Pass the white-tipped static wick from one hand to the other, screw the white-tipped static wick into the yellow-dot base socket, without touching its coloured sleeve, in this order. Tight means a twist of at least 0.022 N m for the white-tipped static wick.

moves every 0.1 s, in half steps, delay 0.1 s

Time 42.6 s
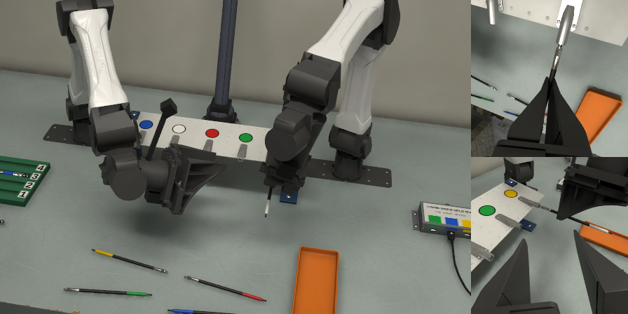C538 R500685493594527520529464411060 L523700489470595504594530484005

L500498513511498532500
L500498513512498540500
L500498513512498540500
L502498512511498535500
L502498512509498526500
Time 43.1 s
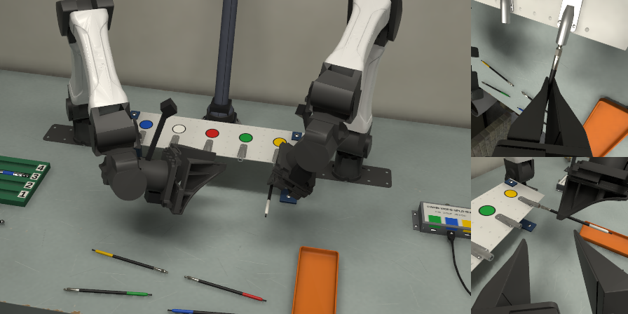C538 R500685493594527520529464411060 L522700489447584508583554486005

L503498510507498515500
hold
hold
L503500510506498501510
L503500510506498501509
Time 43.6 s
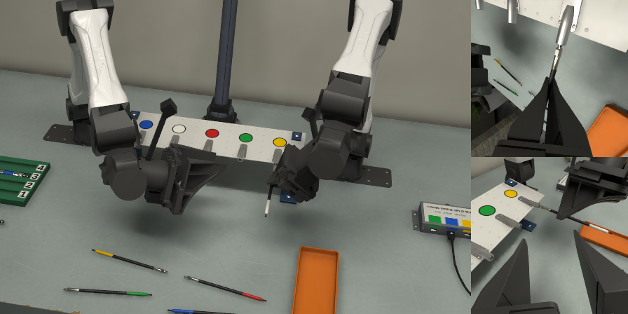C538 R500685493594527520529464411060 L522700489439579509578561487005

hold
hold
L503498513
L504500520500500500500
L504502520499500498500
L501502514499500498497
